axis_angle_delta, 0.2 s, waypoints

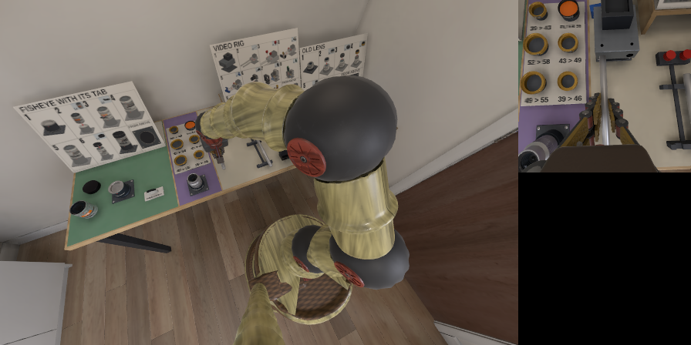R 535 190 65, 33 2 -94, 5 -100 0, 14. Base. Camera 37 171 713, 46 -16 -87, -33 -94 0

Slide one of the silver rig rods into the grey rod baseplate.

position: 1.3 0.1 0.1; gripper: 0.0
base: 0.0 0.0 0.0
